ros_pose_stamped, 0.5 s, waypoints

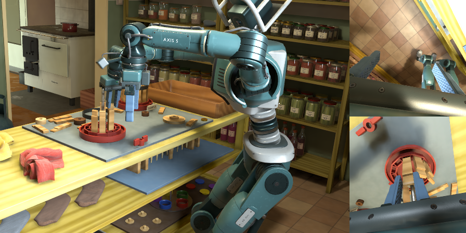R 546 -87 967, 12 -14 -98, 77 64 0, 24. L 410 430 1100, 0 0 -100, 0 -100 0, 110. Base. Camera 286 1582 1446, 0 -96 -29, -100 -2 6
right_pose: {position: {x: 0.5458, y: -0.0873, z: 0.9666}, orientation: {x: 0.423, y: 0.901, z: -0.040, w: 0.086}}
right_gripper: {position: 0.0237}
left_pose: {position: {x: 0.4097, y: 0.4297, z: 1.0997}, orientation: {x: -1.000, y: 0.000, z: 0.000, w: 0.000}}
left_gripper: {position: 0.1100}
base: {forward: 0.0000, left: 0.0000, turn_left: 0.000}

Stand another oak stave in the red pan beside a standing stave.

right_pose: {position: {x: 0.5452, y: -0.0872, z: 0.9587}, orientation: {x: 0.425, y: 0.900, z: -0.040, w: 0.085}}
right_gripper: {position: 0.0137}
left_pose: {position: {x: 0.4096, y: 0.4297, z: 1.0997}, orientation: {x: -1.000, y: 0.000, z: 0.000, w: 0.000}}
base: {forward: 0.0002, left: 0.0000, turn_left: 0.001}
